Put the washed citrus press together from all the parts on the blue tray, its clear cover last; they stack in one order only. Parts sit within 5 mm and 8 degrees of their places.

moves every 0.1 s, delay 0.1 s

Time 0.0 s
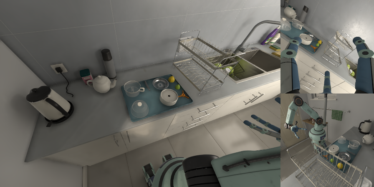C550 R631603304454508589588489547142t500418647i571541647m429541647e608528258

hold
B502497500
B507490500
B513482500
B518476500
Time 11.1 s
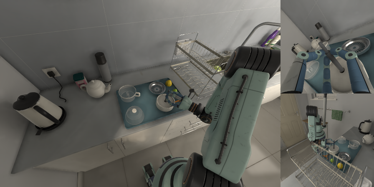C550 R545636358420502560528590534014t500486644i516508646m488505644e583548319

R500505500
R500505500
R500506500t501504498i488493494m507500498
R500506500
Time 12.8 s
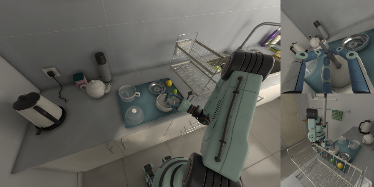C550 R545642358420502560528590534021t500482644i519510646m485507645e585553321

Rt500498501m497503501
Rt500497501i501501500m496504501
R503499497t500496501
R510495492t500497501m497503501
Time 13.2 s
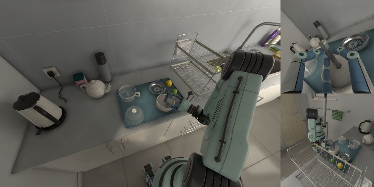C550 R545642358420502560528590534026t500480645i520511646m482510646e585553321

R513485490501499498500t500498501
R507469493503495494500
R497458499505489490500
R486458504506484487500
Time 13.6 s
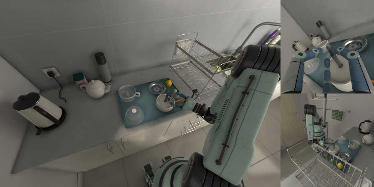C550 R548630355416507554532586540030t500477646i520511646m480512646e583540312

R478465508506480485500
R473475510505478484500
R471483512504478484500
R469490513504479484500
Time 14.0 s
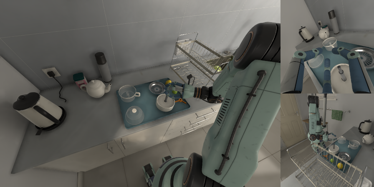C550 R538619358407523530536575555030t500477646i520511646m480512646e572529306

R468494513504480483500t500489500i510506500m490506500
R467498513503480482500t500477500i520512500m480512500
R466500513503480482500t500467500i529517500m471516500
R465503513504481481500t500464500i533519500m467519500
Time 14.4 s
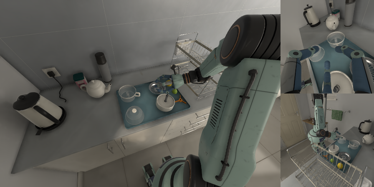C550 R523618364413549500534561571072t500455647i537522647m463522647e557525305

R463505514505482480500t500462500i534519500m466519500
R462508514506483480500t500476500i523513499m477513499
R459511515508484480500
R456513516509485480500t500497499m497502499
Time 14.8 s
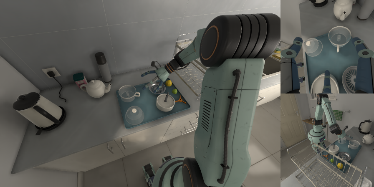C550 R509621369431571485530547583142t500419647i569540647m431540647e548525307

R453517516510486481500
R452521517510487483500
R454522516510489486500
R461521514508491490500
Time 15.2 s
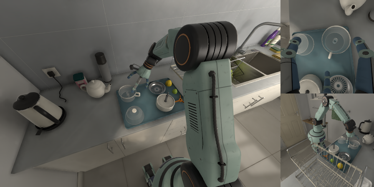C550 R487631377459590485520525595142t500417646i571541647m429541646e531532312

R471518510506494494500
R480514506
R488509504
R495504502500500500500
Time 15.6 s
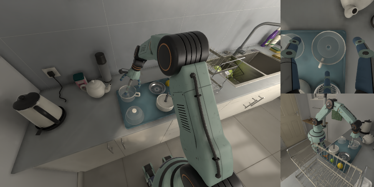C550 R477637380464593488516519597142t500417646i571541647m429541646e524537315

hold
hold
R505497491
R509495483
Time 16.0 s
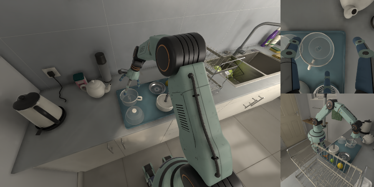C550 R477637380465593488516519597142t500417646i571541647m429541646e524538315

R509498482
R507503486
R504503492
hold
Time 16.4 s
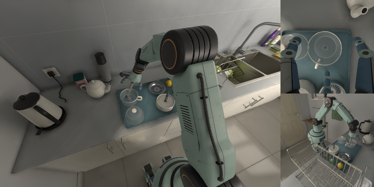C550 R480637373464593488516519597142t500417646i571541647m429541646e526532311

R500500500
hold
R500502500
R499508498
R498516496
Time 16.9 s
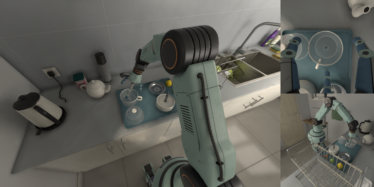C550 R480638373465593488516519597142t500417646i571541647m429541646e526532311

R497522495
R497524495
R497522497
R497520498
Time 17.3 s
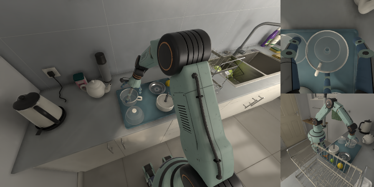C550 R479647371465593488516519597142t500417646i571541647m429541646e525535313

R498515498
R498511499
hold
hold
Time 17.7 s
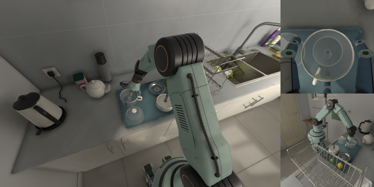C550 R478653370465593487516519597142t500417646i571541647m429541646e523538316

Rt500506500i495497500m505497500
R500500500t500513500i490494500m511494500
Rt500512500i490494500m510494500
Rt500505501i493496502m507496502
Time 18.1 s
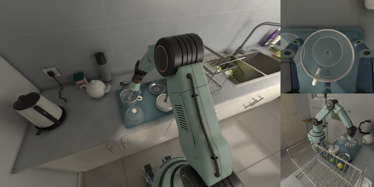C550 R478653370465593488516519597130t500427646i563536647m437536646e523538315

Rt500514504i479488505m521488505
Rt500526504i464479503m537479503
Rt500530503i461478501m539478501
R500501500t500530502
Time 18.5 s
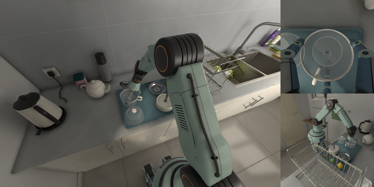C550 R478653370465593488516519597127t500427648i561535648m438535648e523538315

Ri463479500
Rm538478500
Ri463478500
R500500500
R500492500
R502481500501499501500
R509468499501497500500
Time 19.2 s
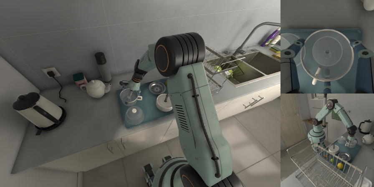C550 R478649370465593488515519597126t500428648i561536648m438535648e524536314

R517459497500495500500
R526458496500493500500
R533460495500491500500i464477500
R539465495499489500500
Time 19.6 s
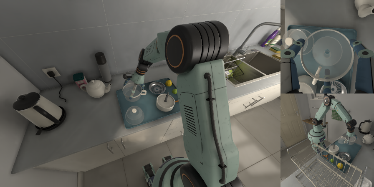C550 R489632369466593485506518598126t500428648i561536648m438536648e530527306

R543469494499488500500
R545473494500487500500
R546476494500487500500
R549479493500487499500
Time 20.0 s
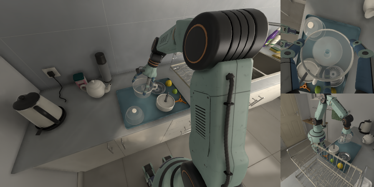C550 R506621366468593480489518598126t500428648i561535648m439536648e536523302

R550483493500488499500
R551488493499488500500
R551492493499489500500i464476500m537476500
R546497494500492499500
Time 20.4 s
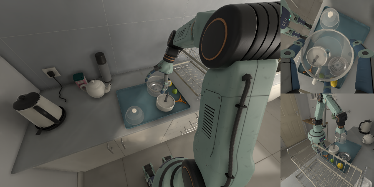C550 R528614363472593474472518594126t500428648i561535648m439536648e543520299

R540501494500494499500
R529504496
R519505498
R510504499
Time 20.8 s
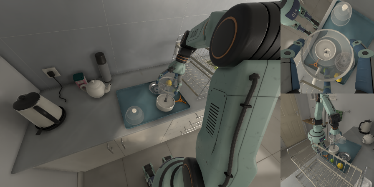C550 R543614361474593473466518592126t500428648i561535648m438535648e548520299

hold
hold
hold
R502502501500499499500
R504504501
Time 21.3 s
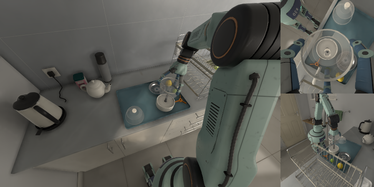C550 R545615360475593472466518592126t500428648i561535648m438535648e549520299

R503507501
R501509500
R500512500
R500516500
